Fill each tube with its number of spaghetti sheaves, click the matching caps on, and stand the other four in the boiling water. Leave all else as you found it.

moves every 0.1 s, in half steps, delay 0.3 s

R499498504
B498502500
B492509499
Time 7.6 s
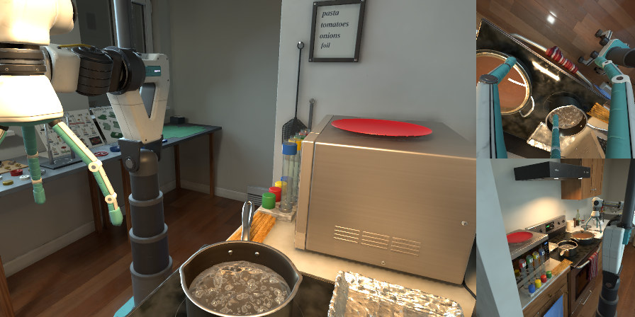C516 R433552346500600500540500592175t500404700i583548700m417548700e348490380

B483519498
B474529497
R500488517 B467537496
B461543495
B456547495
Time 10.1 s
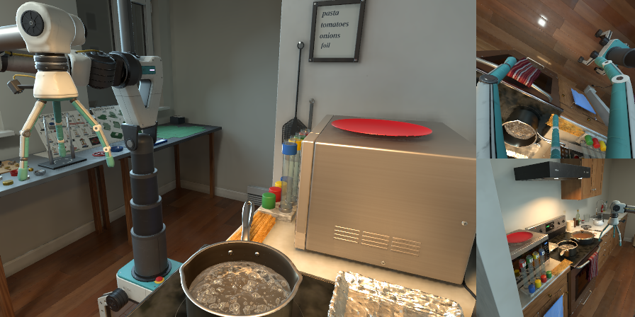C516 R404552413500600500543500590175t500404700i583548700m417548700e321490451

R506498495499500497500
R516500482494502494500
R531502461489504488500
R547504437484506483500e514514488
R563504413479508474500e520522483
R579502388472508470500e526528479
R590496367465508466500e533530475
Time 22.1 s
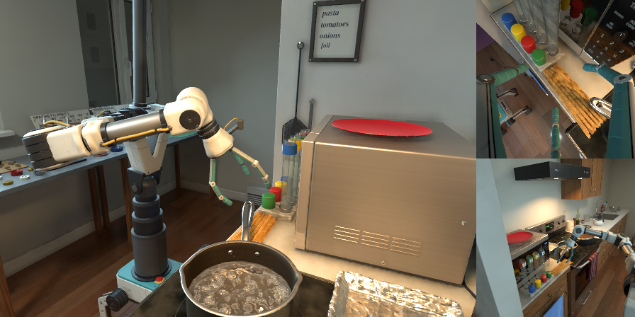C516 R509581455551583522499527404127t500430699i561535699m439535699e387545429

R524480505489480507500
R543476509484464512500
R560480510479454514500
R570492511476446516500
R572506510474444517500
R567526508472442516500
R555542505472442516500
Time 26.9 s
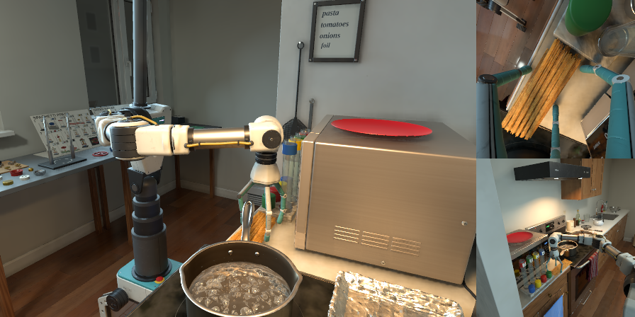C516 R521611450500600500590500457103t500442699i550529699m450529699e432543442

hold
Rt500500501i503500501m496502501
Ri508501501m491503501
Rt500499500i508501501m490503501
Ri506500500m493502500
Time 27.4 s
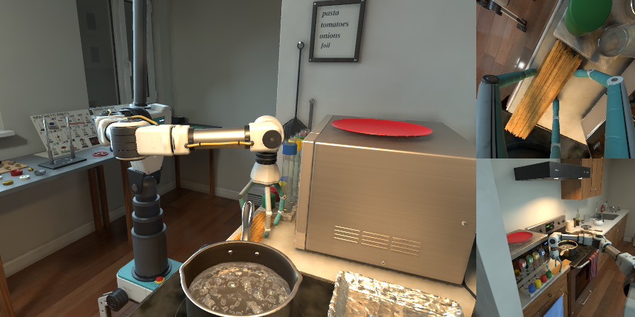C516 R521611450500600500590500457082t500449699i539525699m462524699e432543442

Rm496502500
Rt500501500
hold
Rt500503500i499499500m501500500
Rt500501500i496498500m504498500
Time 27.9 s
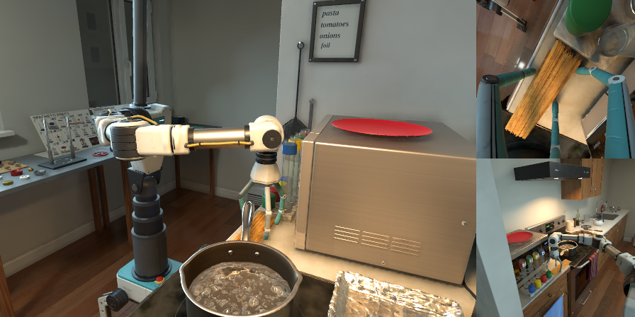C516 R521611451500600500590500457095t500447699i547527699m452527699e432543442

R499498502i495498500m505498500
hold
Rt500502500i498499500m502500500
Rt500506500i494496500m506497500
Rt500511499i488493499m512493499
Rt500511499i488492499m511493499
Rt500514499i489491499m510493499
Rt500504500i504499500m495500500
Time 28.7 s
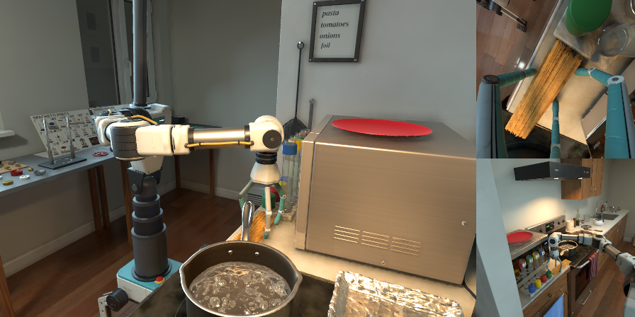C516 R521611450500600500590500457084t500449699i541525699m461524699e432543442

Ri506499501m493501501
Ri507498501m492500501
Rt500506500
Ri504497500m496499500
Rt500507500i504496500
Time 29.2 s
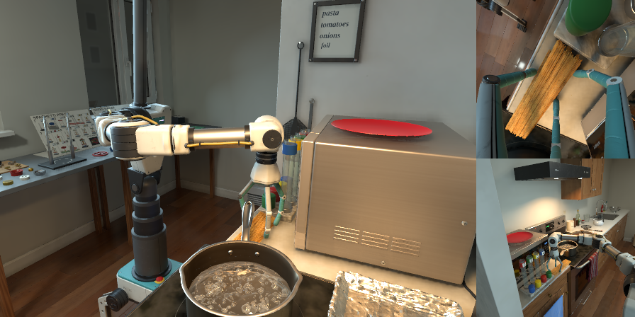C516 R521611450500600500590500457086t500449699i541526700m458525700e432543442

Rm498498500
Rt500507500m500498500
Rt500508500i502495500
Rm501497500
R497498501t500508500i501495500
R495498496i501494500m502496500
R492498491t500509500
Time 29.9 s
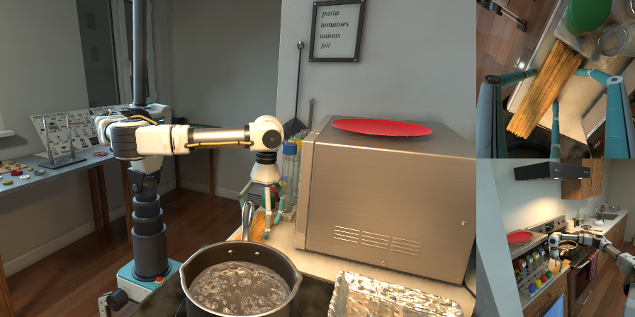C516 R521611450500600500590500457088t500450700i543526700m456526700e432543442

R488498486m502496500
R487498481t500509499i499494499m502495499
R486498479t500510499i498494499m502494500
R486498479
R486498479t500510499i497494500m501493500
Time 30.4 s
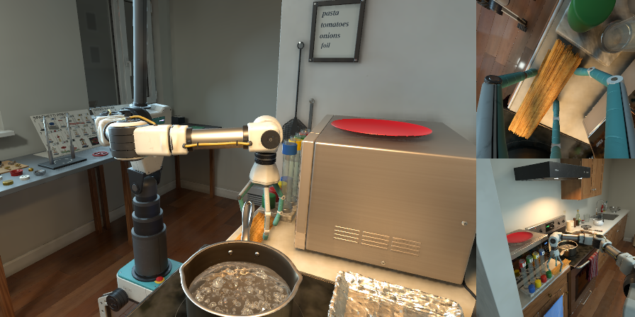C516 R519611448500600500590500457087t500451700i544525700m458526700e431543441

R487498481
R488498484i496493500
R491500489t500511499m502492500
hold
Ri495493499m502492499
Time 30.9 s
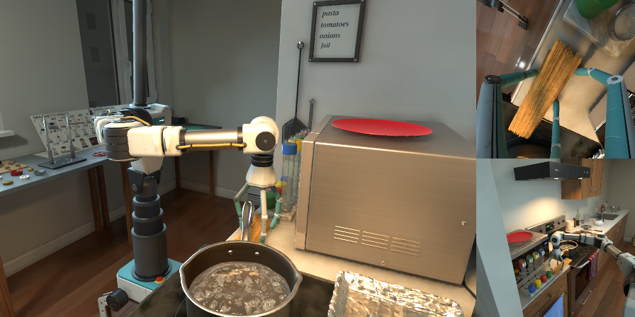C516 R517611444500600500590501457086t500451700i544525700m458526700e428543440

Rm502491499
hold
Rt500512499i495493500
Rt500508499i499495500m499493500
R499498502t500503499i503497500m494495500
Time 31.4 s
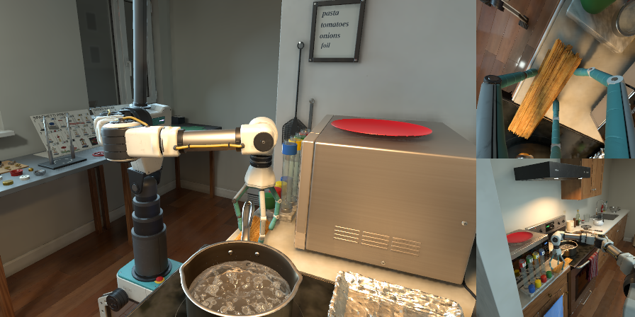C516 R516611443500600500590501457086t500451700i543525699m458525699e427543439

R499496502t500502499i504498500m493496500
Rt500502500i504499500m493497500
Rt500502500i504499500m495498500
Rt500501500i504500500
Rt500501500m498499499
Rt500499500i502501500
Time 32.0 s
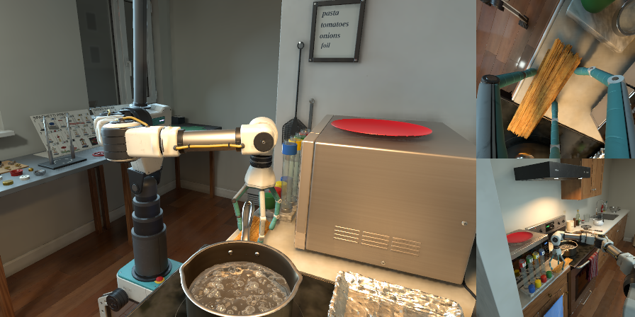C516 R516611442500600500590500457094t500448699i547525699m451525700e427543439

Rm499500500
Rt500499500i500501500
Rt500498500i499502500m500501500
Rt500497500m501501500
Rm502502500
R499494504
R499490504
R499480504
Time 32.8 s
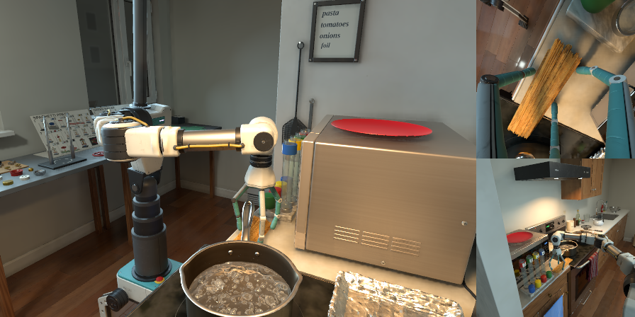C516 R516611442500600500590500457099t500445699i548528699m450526699e427543439

R499470504
R499466504
R499466504
R499476504
hold
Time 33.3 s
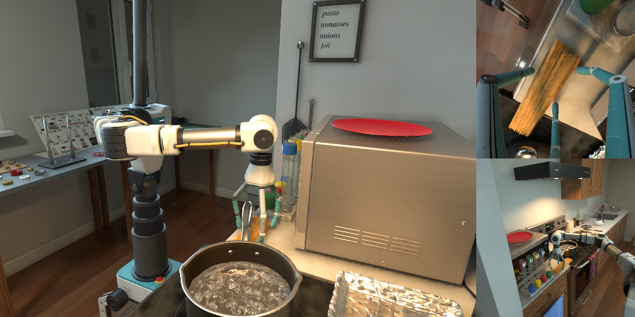C516 R516608443500600500590500457099t500444699i548528699m451528699e427542439

hold
hold
R502492513496500499500t500503500i497499500m503499500
R505490523492500498500t500509500i493496500m508496500
R509486532489500496500t500502500i499499500m502499500
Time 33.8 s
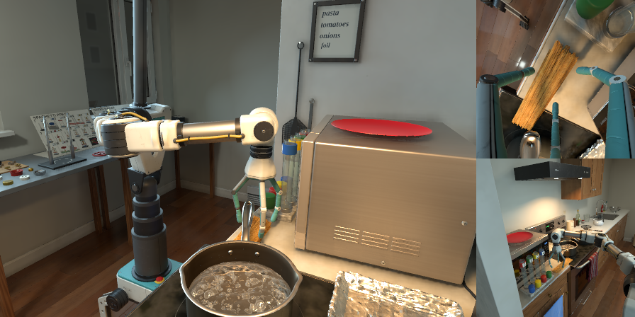C516 R516605443500600500590500457099t500444699i548528699m451528699e428541440

R509486532489498496500t500506500i493496500m507496500
R510486535489498496500t500503500i498499500m502499500
R509488532489498496500t500505500i496498500m504497500
R510488535489500496500i497498500m503498500
R509488532490500497500t500506499i491495499m509495499
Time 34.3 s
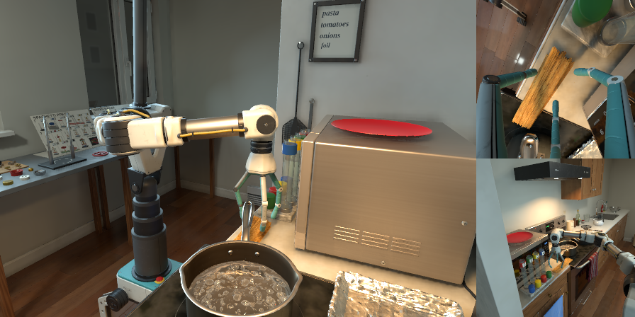C516 R518603447502600494591496458082t500453699i541524699m459524699e429539441

R505490523492500498500t500501500i499500500m501500500
Rt500500501i501500501m499501501
R500496506t500499501i502501501
hold
hold
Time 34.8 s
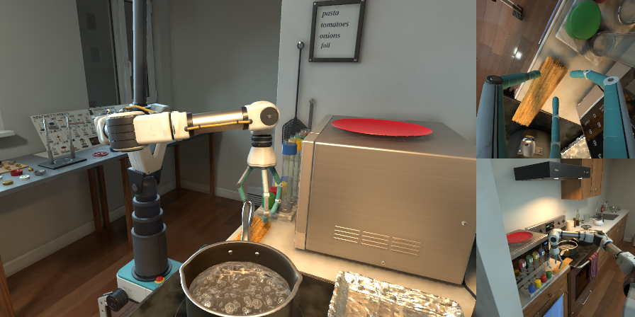C516 R520601452504599487591491459074t500456699i537522700m463522699e430537442

R496502507504498508500
R491508508506498514500
R488514511510498522500
R487516508510498522500
R489516509
R492518504
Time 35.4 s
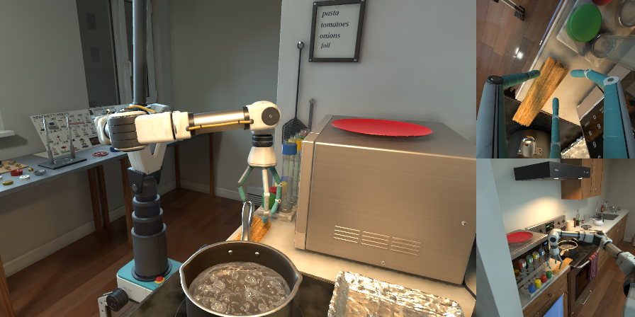C516 R519602452499599490591496459074t500456700i537522700m462522700e433537443

R494512498
R494506492
R493500487
R495498484
R498498480
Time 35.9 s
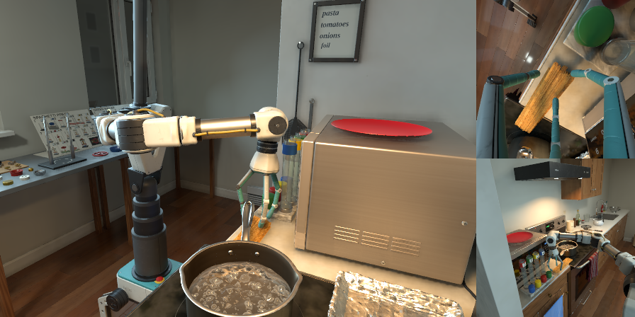C516 R517606453491599493591505460074t500456700i537522700m462522700e435539444

R503498478
R507498479
R508496480
R510496482
R509494486
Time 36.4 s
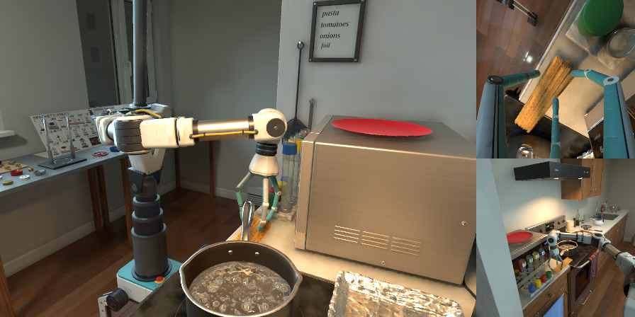C516 R517606449491599493591505460074t500456700i537522700m462522700e434540444

R506492494
R503488503
R499482510
R498480512
R497482510
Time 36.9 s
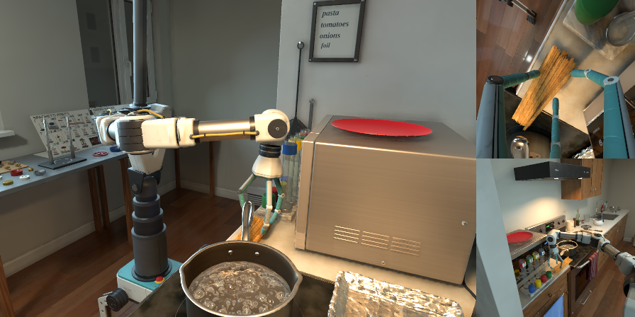C516 R519606445491599493591505460074t500456700i537522700m462522700e436539445

hold
hold
hold
R501504503t500503496i497498493m503498496
R504510501503502499500t500509481i492496478m507496481
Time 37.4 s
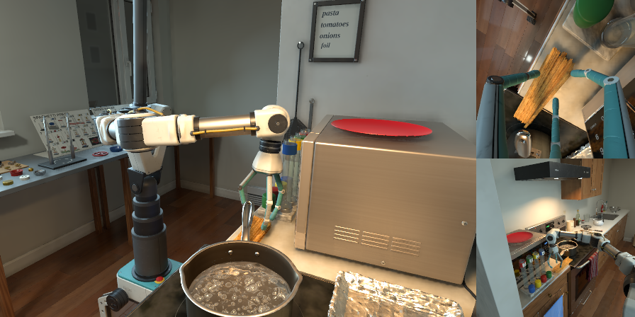C516 R519603446491599493591505460074t500456700i537522700m462522700e436538445

R506514500503502497500t500512469i490494470m511494469
R507514498504504495500t500511476i492495478m509495476
R507514498t500510489i492495490m508495488
R507514498504504495500t500510498i492496498m508495497
R507516498t500506499i495497499m505497499
R507516498504504495500t500501500i499500500m501500500
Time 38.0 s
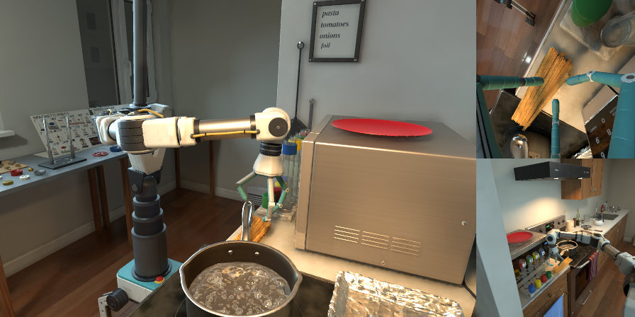C516 R520605446493600495591504459043t500472668i524514669m476514669e436540444

R507516498t500504498i495497498m504497498
R506514500502504494500t500502500i499499500m502499500
R506514500502504494500t500504498i496497498m504497498
R507514498504504495500t500499501i501501501m499501501
R507516498504504495500m499501501
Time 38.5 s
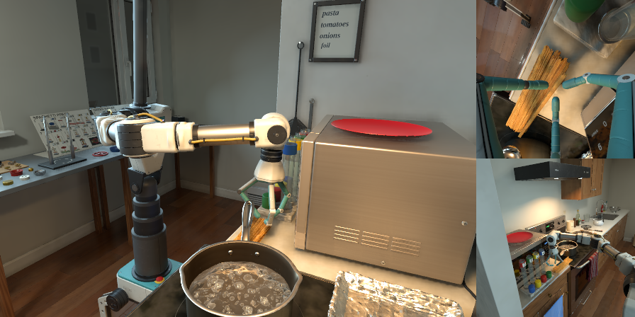C516 R522609445495600497590503457024t500482666i516509667m484509666e435542444

R507516498
R506516502501502496500
R501514503
R499514502
R497512501
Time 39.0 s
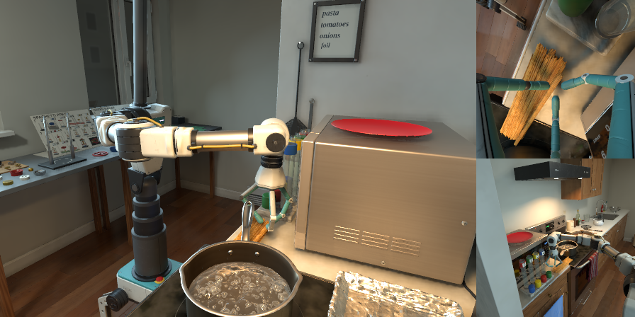C516 R523613445499600500589501454025t500481667i516509667m484509667e435545443

R499508502
hold
hold
R499500504
Rt500499501
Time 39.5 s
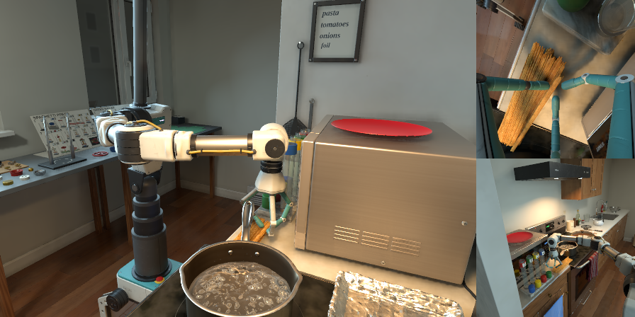C516 R524615444499600500589500454024t500482667i516510667m484509667e435546443

hold
hold
R501498503t500498502
R502498501
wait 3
Rt500502500i498498500m502499500
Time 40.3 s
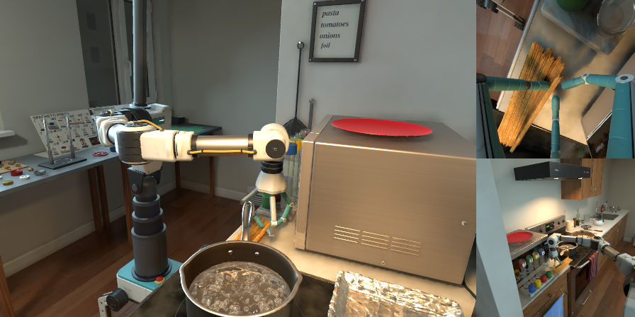C516 R524616444499600500589501454025t500481668i516510667m484509667e435546443

Rt500505500i496497500m504497500
Rt500505500i496497500
Rt500505500i496498500m504498500
Rt500501500i496498500m504498500
Rt500499500i495497500m504498500
Rm499500500
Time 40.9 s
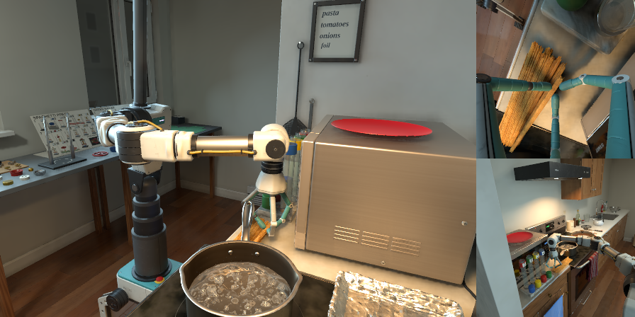C516 R524616444499600500589500454015t500487668i512507668m488507667e435546443

Ri495497500
R499498504i495497500
Ri495496499
Rt500502499i499498498m502499499
Rt500505497i497497496m505497497
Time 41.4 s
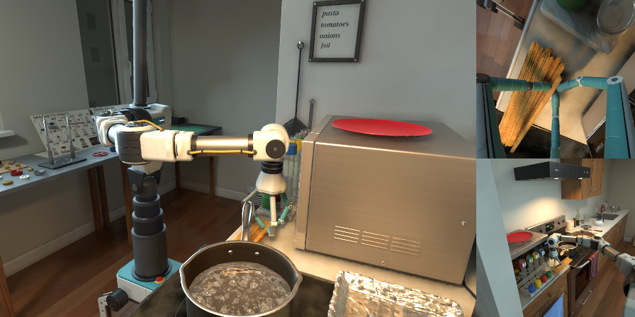C516 R524616444499600500589500454011t500485668i506505669m489507668e435546443

Rm505497497
Ri497496497
hold
Rm502498499
hold
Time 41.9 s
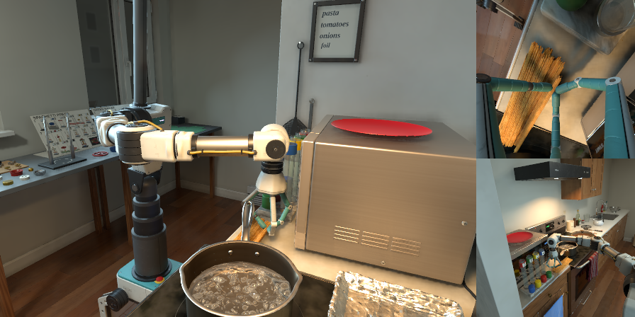C516 R524616444499600500589500454006t500487666i504505667m492505666e435546443

hold
hold
hold
hold
hold
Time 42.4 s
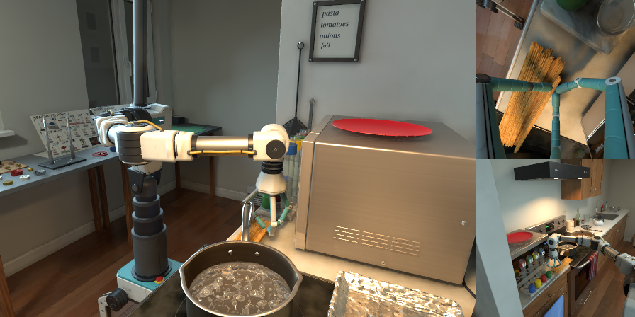C516 R524616444499600500589500454006t500487666i504504667m492505666e435546443

hold
Rt500503499i498497498m501499499
R499494504t500500501i503500499m498500500
R499494502t500497501i509503500m494502501
R501494503t500496501i510504500m493503501
Ri508503501m494503501
R501500503i503501501m498501501
R499500502
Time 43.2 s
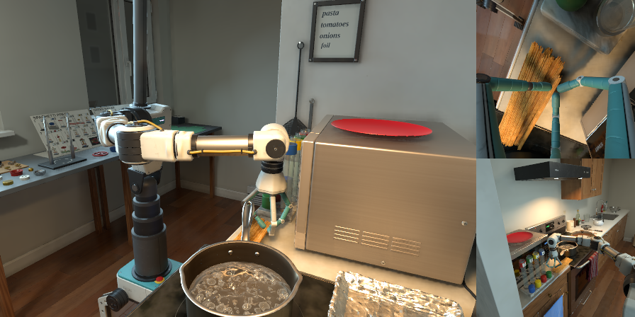C516 R524615444500600500589500454017t500484667i512507667m487507667e435546443

hold
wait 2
Rt500505500i495498500m505497500
hold
Rt500505500i495497500m505497500
Rt500505500i496497500m505497500
